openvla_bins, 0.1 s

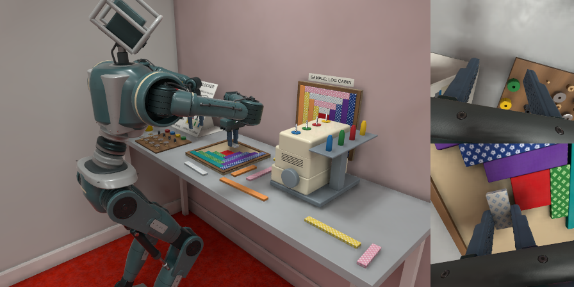R 81 -3 1528, 3 94 35, -79 24 -57, 23. L -97 -94 1670, 3 93 36, -74 26 -62, 59. Base. Camera 610, -3 -93 -36

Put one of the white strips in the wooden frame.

128 132 129 128 128 128 0 128 128 128 128 128 128 138 128 128 128
